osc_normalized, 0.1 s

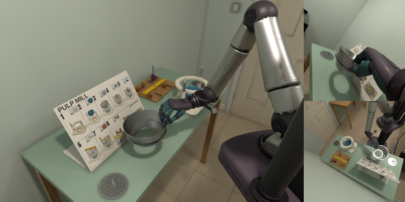R 361 290 162, -5 63 -78, -6 77 63, 0, tips 16 38 124, 21 51 126, 5 50 125, -12 52 122, -28 62 109. Base. Camera -265 530 719, 80 -23 -56, -27 -96 1

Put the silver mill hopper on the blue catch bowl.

[0.018, -0.029, 0.140, 0.006, 0.000, -0.074, 1.00, 0.000, 0.000, 0.000, 0.000, 0.000, 0.000, 0.000, 0.000, 0.000, 0.000, 0.000, 0.000, 0.000, 0.000, 0.000, 0.000, 0.000, 0.000]
